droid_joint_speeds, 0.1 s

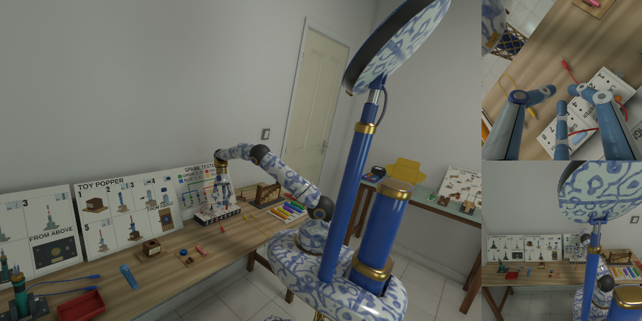R joints -18 57 -33 64 36 97 -21, 540 68 123, -46 23 -86, 89 15 -44, 22, tips 0 -19 147, 16 10 147, -16 10 147. Torso joints 517. Base. Camera -259 932 711, 61 -74 -29, -74 -66 13

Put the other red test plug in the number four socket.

[0.01, 0.34, -0.01, -0.30, 0.26, 0.39, 1.22, 0.84, 0.000, 0.000, 0.000, 0.000, 0.000, 0.000, 0.000, 0.000, 0.000, -0.001, 0.000, 0.000, 0.00]
